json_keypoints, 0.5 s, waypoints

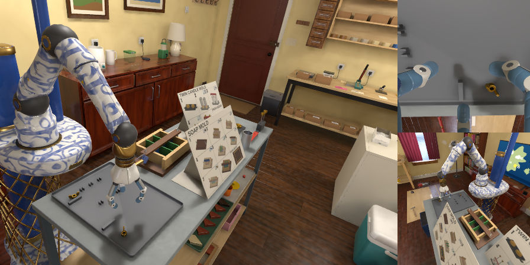R 526 17 929, -1 1 -100, 85 -52 -1, 71, tips 0 -44 147, 38 22 147, -38 21 146. Base. Camera 998 -430 1549, -40 79 -47, 85 51 13
{"arm": {"points": [526.8, 16.1, 1049.0, 487.4, 40.5, 929.3, 564.8, -7.1, 928.6], "thumb": [0.0, -43.6, 146.9], "index": [37.6, 21.6, 146.9], "middle": [-37.7, 21.4, 146.4]}, "base": [0.0, 0.0, 0.000]}

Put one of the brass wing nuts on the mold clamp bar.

{"arm": {"points": [588.3, -50.4, 1015.0, 553.6, -21.2, 895.0, 623.6, -79.0, 895.1], "thumb": [0.0, -44.3, 146.7], "index": [37.6, 21.5, 146.9], "middle": [-37.5, 21.2, 146.3]}, "base": [0.2, -0.2, 0.000]}
